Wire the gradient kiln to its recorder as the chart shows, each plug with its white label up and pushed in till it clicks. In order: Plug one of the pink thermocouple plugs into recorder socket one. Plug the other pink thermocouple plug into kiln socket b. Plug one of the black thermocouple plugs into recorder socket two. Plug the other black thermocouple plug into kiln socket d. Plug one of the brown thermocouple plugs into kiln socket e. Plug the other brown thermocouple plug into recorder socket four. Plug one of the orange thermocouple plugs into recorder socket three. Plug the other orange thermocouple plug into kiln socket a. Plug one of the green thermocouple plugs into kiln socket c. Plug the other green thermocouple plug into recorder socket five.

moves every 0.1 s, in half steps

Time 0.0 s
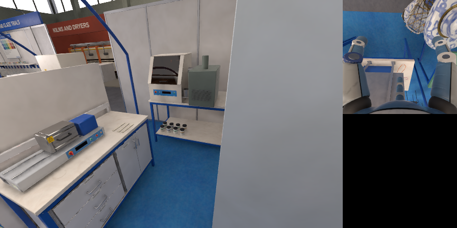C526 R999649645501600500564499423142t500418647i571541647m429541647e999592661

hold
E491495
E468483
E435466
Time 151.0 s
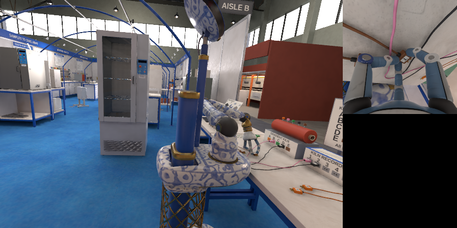C511 R650613508519590461543457421016t500490632i524510647m487503643e559537535

R510456501500486500500
R516456501500476500500
R524460502500470498500
R530466502500466498500
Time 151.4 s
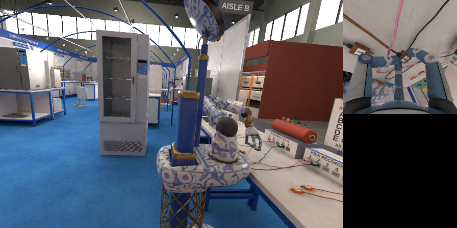C511 R653605508525590465555457428016t500490632i524510647m487503643e559529532

R538474505500464500500
R542482505498462500500
R544486505500462500500e525472492
R544488503500464498500e529470490
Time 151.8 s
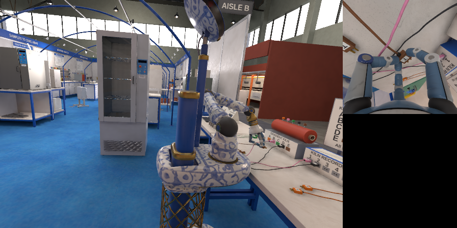C511 R663601509534590473574457448016t500490632i524510647m488502643e563522530

R546492504500464498500e537464487
R548496506500464500500e541460485
R548498506500462500500e543460483
R546498506502462498500e546460480
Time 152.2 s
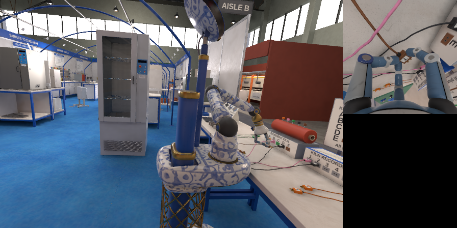C511 R673600511540590483585457470016t500490632i524510647m488502643e572515528

R546500504502464498500e550458474
R546502504502464500500e556458470
R546502504500464500500e561460467
R546502504500464500500e561462465
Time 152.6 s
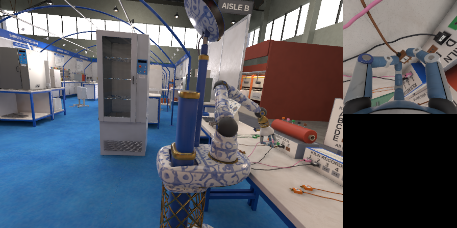C511 R683601512542590494590457494016t500490632i524510647m488502643e584506522

R546502504502462500500e565466461
R548504504502462498500e565470459
R546506504500464498500
R544508503500464500500
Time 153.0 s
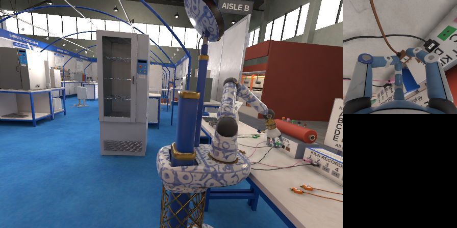C511 R692602513543590504589457515016t500490632i524510647m488502643e597501515

R544512503502466500500
R546514502502472500500
R546518502502480500500
R536516503
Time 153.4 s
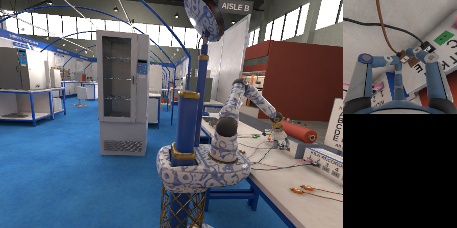C511 R703606514540591513584458534016t500490632i524510647m488502643e610501509

R526512502
R512506501
hold
R500500500
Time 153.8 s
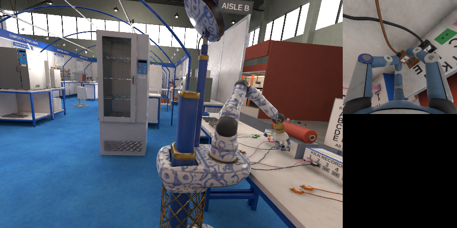C511 R705607515540590514584457533016t500490632i524510647m488502643e614504509

hold
hold
R504498500
R508498503
R512498503502502502500
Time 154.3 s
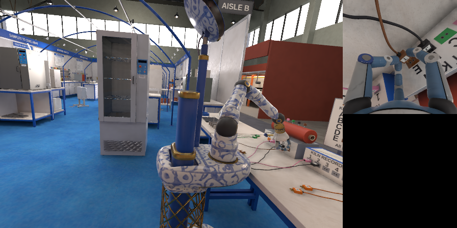C511 R706607515540590514584457533016t500490632i524510647m488502643e614504509

R512498503
R510498501
R510498501
R510500501500502502500
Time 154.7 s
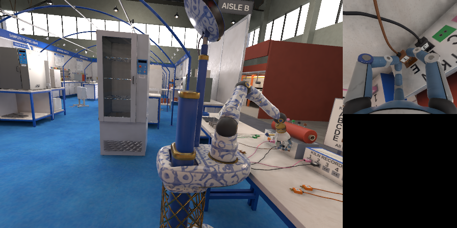C511 R708607515540591514585458532016t500490632i524510647m488502643e615505510

R510500501500506502500
R512498501500506502500
R512498501500506500500
R514500501500506500500
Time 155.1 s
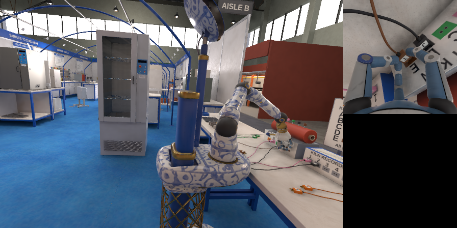C511 R710607516539591513587459529016t500489632i524509647m488502643e616508511

R514500501500506502500
R516500501500506502500
R518500501500506502500i482498494
R520500502500506500500t500503499i482500495
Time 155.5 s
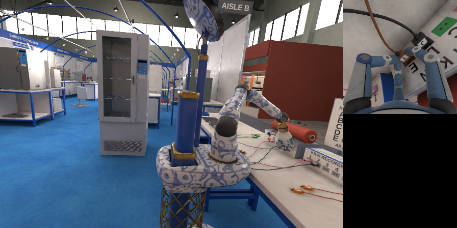C511 R711607516537592511589461525017t500487633i525507646m489500642e617510512

R522500502t500504498m517501491e507516509
R514502501
R506502500500498498500
R500502500500496496500
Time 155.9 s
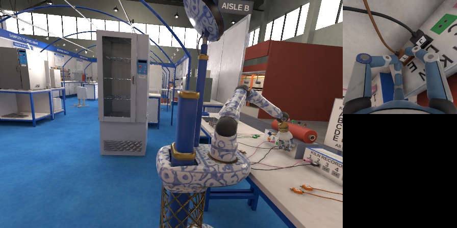C511 R712607516537592511589461525017t500488633i525507646m489501642e618511513

R496502500500496496500
R494502500500496498500
R494500500t500502499
Ri482497494m518498490
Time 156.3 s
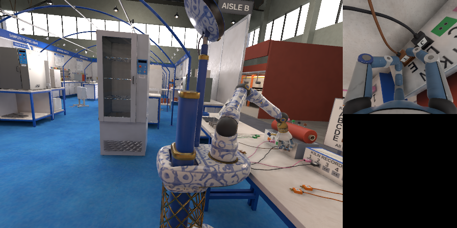C511 R712607516539591512587460527016t500491631i524510647m488503643e617509512

R498500500i483496494
hold
Ri501502500m502502498
Ri510506500m492504499
hold
Ri509505499m492504498
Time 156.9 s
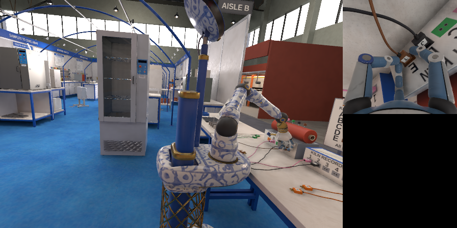C511 R711607516538592512587460527027t500491631i532515647m482507642e617509512

Ri500501500m493505502
R500500500i495500500m497504503
Ri491498500m499504504
Ri495498500m501505504
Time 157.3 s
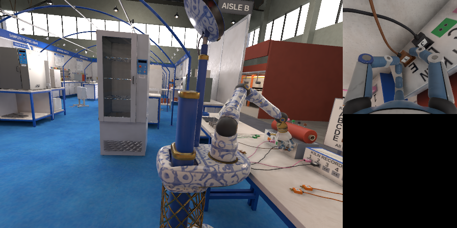C511 R711607516539592512587460527026t500491631i527515647m479509644e616509512

Ri499499500m502507503
Ri502500500m502508503
Rm501509501
Rm500508500
Rm499507498
Rm496508498
Rm495508498e512482475
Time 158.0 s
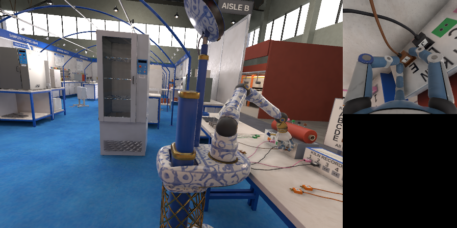C511 R711607516538592512588460527026t500491631i528514647m480511644e616509512

R504498498m493507499e524466450
Rm493506501e529462440
Rm492506504e527468442
R506496498m496503504e526474444
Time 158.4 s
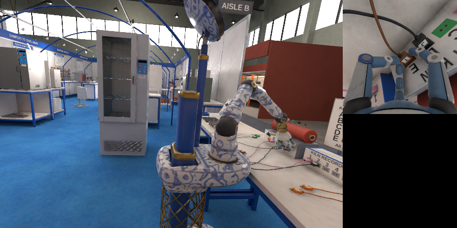C511 R711607516538592512588460527027t500491631i528514647m479511642e621502502

Rm500502503e526480446
Rm503501503e524484450
Rm503502503e524488452
R504496500502500500500m502504503e519488457
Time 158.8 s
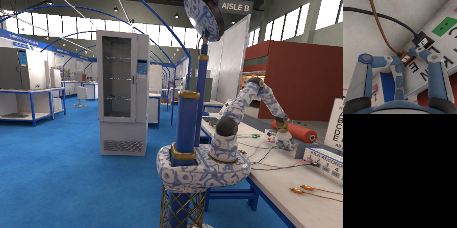C511 R711607516539592511587460527026t500491631i528514647m480509646e626499492

R498488500m500505501e506488468
R490478499m498507499e491482481
R474466498500504500500m494507498e471472492
R458462497500510500500m495502497e454466502
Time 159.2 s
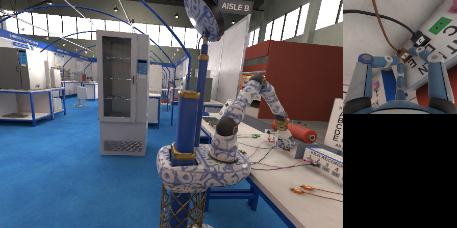C511 R709603515539591512588459526028t500491631i528514647m479515645e624494488

R444468500500520500500i500501500m499498500
R436476501500530500500m502496502
R431486505498536498500i500501500m503497502
R429494506498538498500
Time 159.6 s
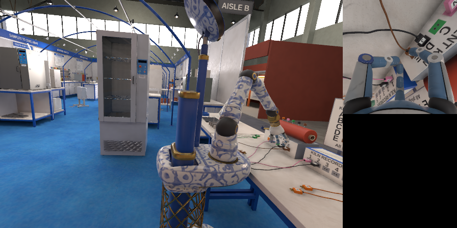C511 R696598515541591504591458509028t500491631i528515647m479512646e610489493

R429498507498538500500
R429498507498536500500
R427500506496536500500
R427502506496538500500
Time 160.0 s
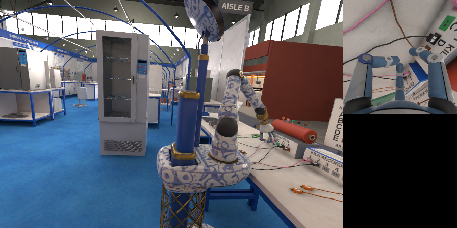C511 R681597516542591493589458485027t500491631i528515647m480512646e594489502

R427504508498538500500
R429504509498538498500
R427504506496538498500
R427504506496538500500
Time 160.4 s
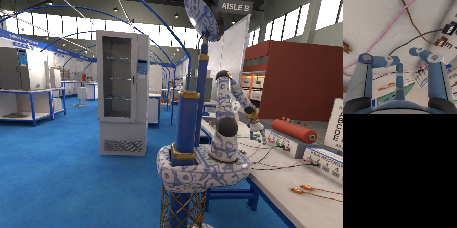C511 R665598517539590480581456462027t500491631i528515647m480512646e580492508

R429506507498536500500
R431508507498536500500
R429510507498536502500
R429512507498538502500
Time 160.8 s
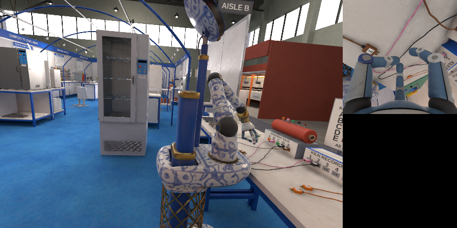C511 R650599518533589470568455442027t500491631i528515647m480512646e568495512

R433512505498536500500
R437514505498534500500
R446516504498530502500
R458516503498524502500
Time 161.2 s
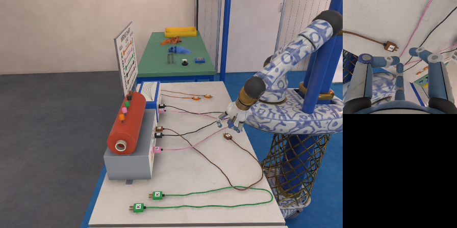C531 R560646468479589541456454577027t500491631i528515647m480512646e636544464

R528514495502516498500e514518486
R518508498500510498500
R508504500500506498500
hold
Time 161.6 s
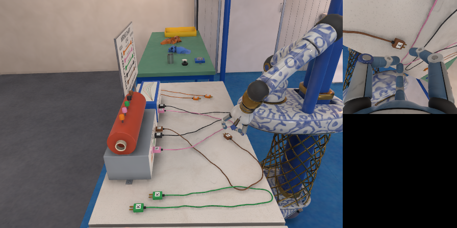C531 R564648467483589543463454581027t500491631i528515647m480512646e638546463

hold
hold
R500502500500498500500
R500508500500494500500
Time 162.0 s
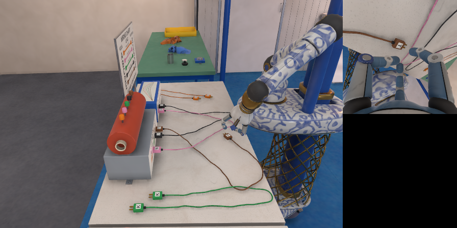C531 R564649467483589543462454580027t500491631i528515647m480512646e638547462

R500516500500490500500
R500520500500488500500
R498528502498484500500
R498534502498480500500
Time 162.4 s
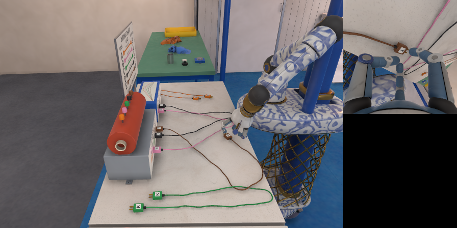C531 R564654467479589541454454576027t500491631i528515647m480512646e638547462

R498534500500484500500
R500532500500490500500
R500526500498494502500
R502518500
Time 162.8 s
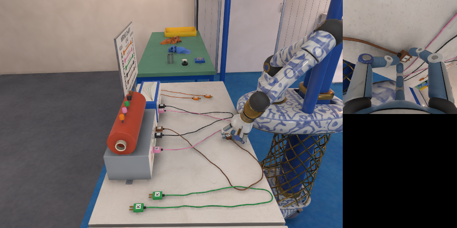C531 R563660467476589539449454573027t500491631i528515647m480512646e637550460

R502508500500500500500
hold
hold
Ri492496500m508495501
Ri490495500m515491493
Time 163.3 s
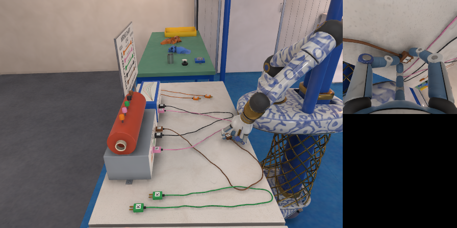C531 R564661467476589539449454573025t500491631i527515647m481511647e637550459

Ri483491493m516491491
Ri483491493m516492491
Rm518495490
Rm519498490
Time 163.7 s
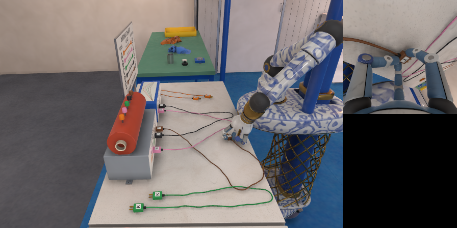C531 R564661467476589539449454573016t500491632i523510646m487502643e637550459

Rt500501499m519499490
hold
hold
R496490506
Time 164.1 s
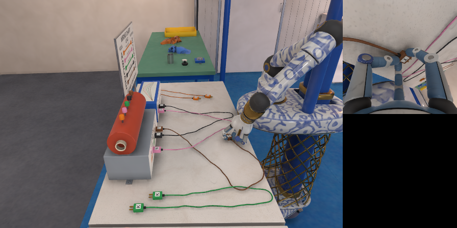C531 R564661467476589539449454573016t500491631i523509647m487503643e637550459

R492478512500498500500
R488462520500494500500
R483448530500488500500
R469444551500480500500
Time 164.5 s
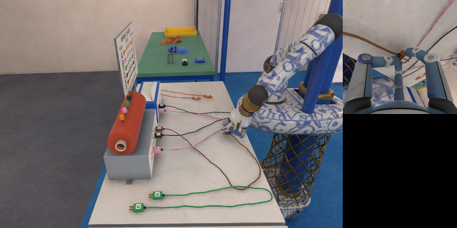C531 R561653471474589538445454570016t500491631i524509647m487503643e637544464

R458450571500472500500
R448464587500468502500
R444476593502466502500
R444486597502466502500
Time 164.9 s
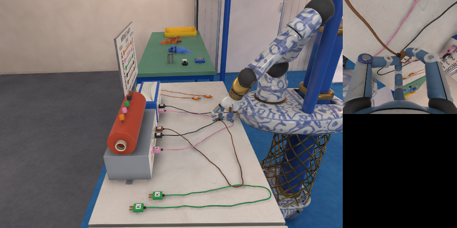C531 R551646488467589531431455557016t500491631i524509647m488503643e630533476

R442492597502466502500
R442496599502466502500
R442498599502466502500
R444500595500468502500
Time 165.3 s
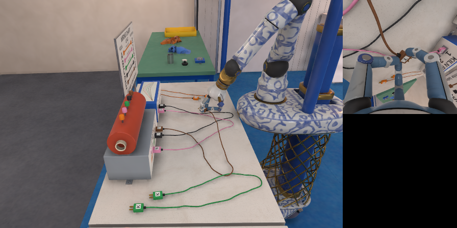C531 R539645508460589521419455538016t500491631i524509647m488503643e615525490

R446500591500468500500
R454500579500472500500
R464498567500478502500
R469498557500482502500
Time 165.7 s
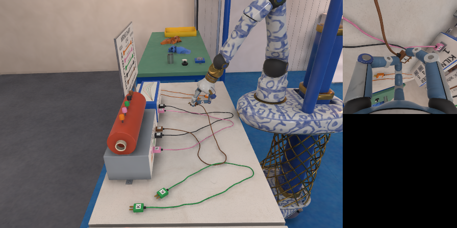C531 R529645524457589512413455521016t500491631i524509647m488503643e601522508

R469498553500484500500
R469498555500484500500
R471498553500482500500
R471500553500482500500
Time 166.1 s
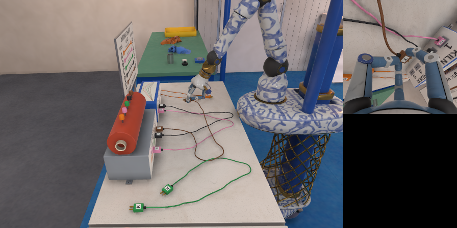C531 R523645533456589508411455511016t500491631i524509647m488503643e596522524

R467500555500482500500
R459502561498480500500
R454504567498476502500
R444508573498474502500e483540614
